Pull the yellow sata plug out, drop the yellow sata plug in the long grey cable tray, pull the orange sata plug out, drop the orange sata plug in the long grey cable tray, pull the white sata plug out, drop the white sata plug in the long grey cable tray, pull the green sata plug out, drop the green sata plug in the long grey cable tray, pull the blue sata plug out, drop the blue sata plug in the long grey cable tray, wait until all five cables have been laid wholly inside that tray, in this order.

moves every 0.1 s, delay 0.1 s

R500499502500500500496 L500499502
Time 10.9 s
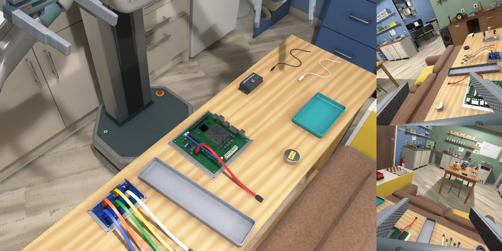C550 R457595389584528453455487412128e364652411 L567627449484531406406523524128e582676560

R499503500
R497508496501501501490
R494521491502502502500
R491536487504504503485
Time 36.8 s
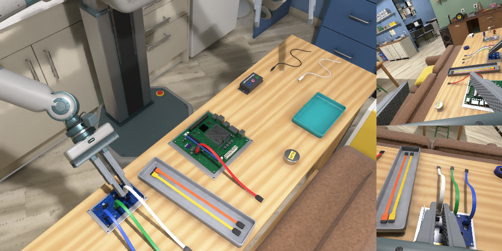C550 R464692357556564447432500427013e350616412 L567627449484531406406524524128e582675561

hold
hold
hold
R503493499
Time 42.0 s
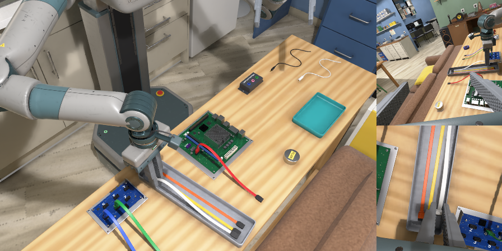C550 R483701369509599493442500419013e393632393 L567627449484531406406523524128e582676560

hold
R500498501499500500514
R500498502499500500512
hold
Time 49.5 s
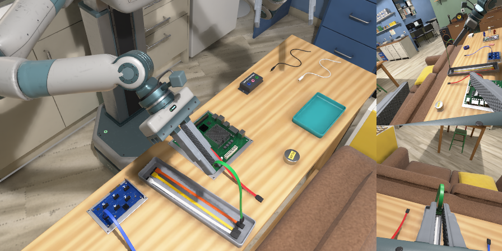C550 R518653349563563454442499419013e392623392 L567627449484531406406523524128e582676561

R500519502
R499520502
R497520504501500500500
R489522509503500503500
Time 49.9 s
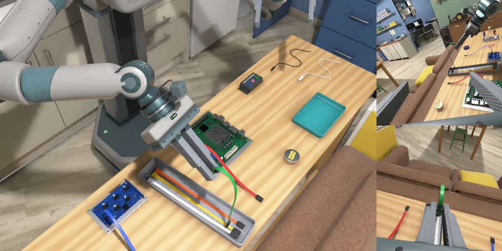C550 R518659349563563454442499419013e392625392 L567627449484531406406523524128e582675561

R479523516505500507500
R466524525509500512500e486493503
R456525532512500517500e484488503
R451528535515500520500
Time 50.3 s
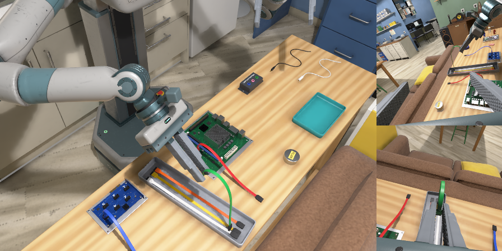C550 R512667353558570458442500419013e389626393 L567627449484531406406523524128e582676561

R450532536516500522500
R454538534517500522500
R458542531517500522500
R463546528516500521500
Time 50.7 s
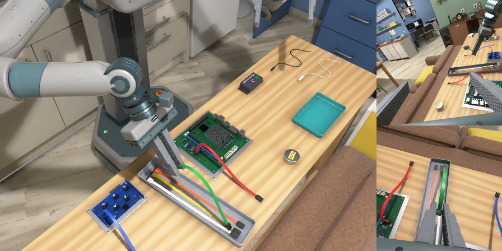C550 R497677363541586470442500419013e385623394 L567627449484531406406523524128e582676561

R468549524515500521500
R472548521514500519500
R476546519513500517500
R481536515510500514500
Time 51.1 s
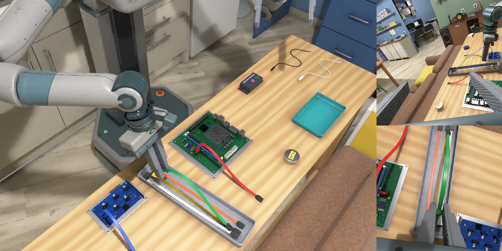C550 R486692370521597485442500419013e387625393 L567627449484531406406523524128e582676561

R486526511507500510500
R492514507
hold
hold
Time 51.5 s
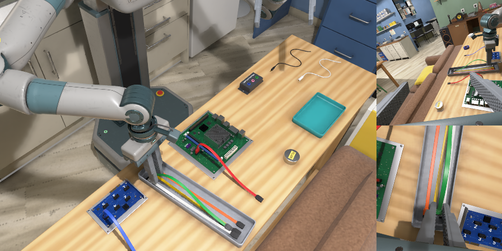C550 R482700373510599492442500419013e391628393 L567627449484531406406523524128e582676561

hold
hold
R502493499499500498500
R506486497497500496500
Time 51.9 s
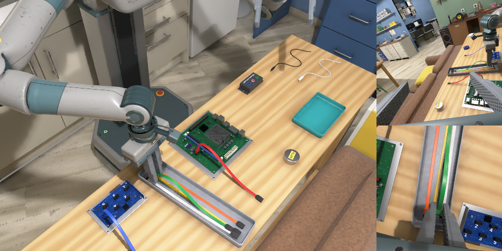C550 R482701373510599493442500419013e391628393 L567627449484531406406523524128e582676561

R512473492493500491500e494489500
R518461488490500487500e490486501
R524450484487500483500e487485502
R529444481486500480500e487490503
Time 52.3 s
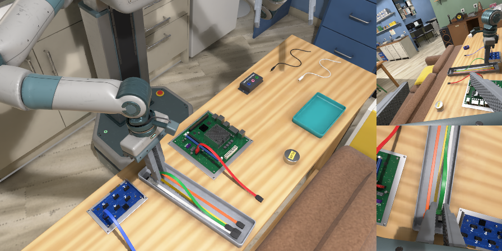C550 R486693370519597486442500419013e389626393 L567627449484531406406523524128e582676561

R534444477484500479500e488494503
R538448475484499478500e493497502
R540453473484500479500e499498500
R542457472485500479500
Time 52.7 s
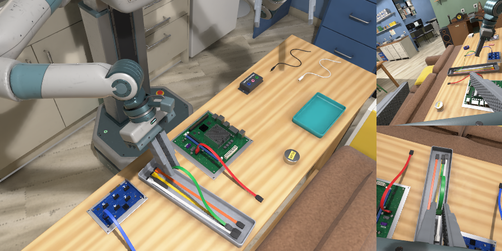C550 R496677363539587472442500419013e385623394 L567627449484531406406523524128e582675561

R542462473486500482500
R540468474488500484500
R537473476490500487500
R534477478492500489500
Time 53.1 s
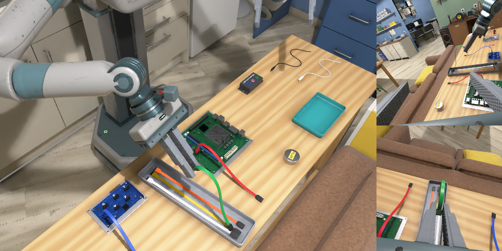C550 R509666355555574461442500419013e387623393 L567627449484531406406523524128e582676561

R530480482493500491500
R525483484495500493500
R521484488496500495500
R516486490497500497500
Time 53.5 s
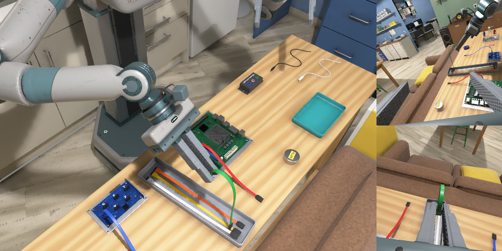C550 R518660349561566456442500419013e393625392 L567627449484531406406523524128e582676560

R512489494
R508492496498500498500
hold
R502497500
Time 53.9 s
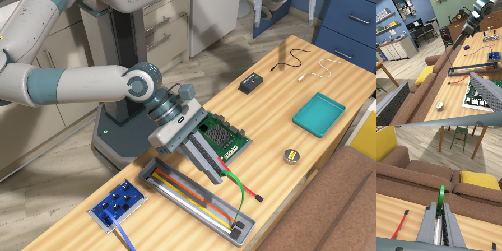C550 R522657346563563455442500419013e396625391 L567627449484531406406523524128e582676560

hold
hold
hold
hold
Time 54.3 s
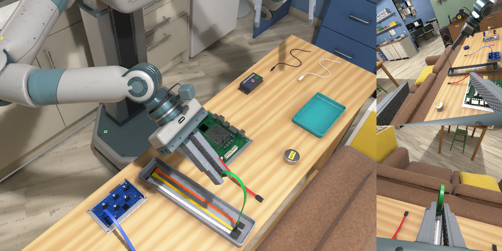C550 R523657346564563455442500419013e396626391 L567627449484531406406523524128e582676561

hold
hold
hold
hold
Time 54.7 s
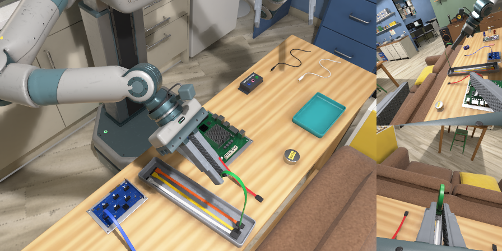C550 R523657346564563455442500419013e396626391 L567627449484531406406523524128e582676561

hold
hold
hold
hold
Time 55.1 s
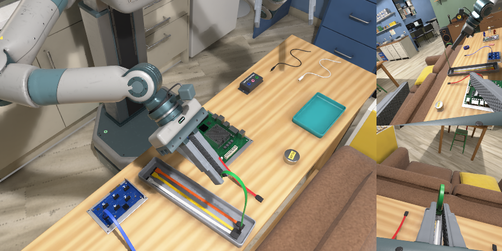C550 R523657346564563455442500419013e396626391 L567627449484531406406523524128e582676561

hold
hold
hold
hold
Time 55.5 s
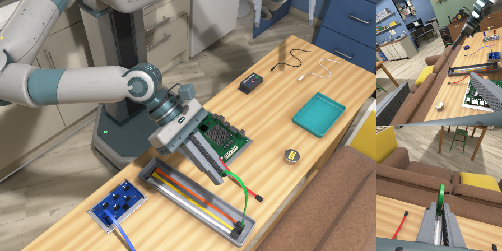C550 R523657346564563455442500419013e396626391 L567627449484531406406523524128e582676561

hold
hold
R501500501
R501503501
